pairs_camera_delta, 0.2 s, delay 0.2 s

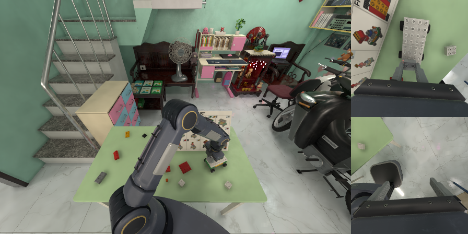R 504 383 306, 0 73 68, 87 34 -36, 110. L 219 261 733, -1 74 67, 40 62 -68, 31. Base. Camera 1504, 0 -74 -68

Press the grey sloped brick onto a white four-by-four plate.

R: position x=+0 y=+0 z=+0 | L: position x=+12 y=+10 z=+5 rotation rx=+0.0 ry=+1.1 rz=+0.5 grip=-11 | base forward=+0 left=+0 turn_left=+0.0
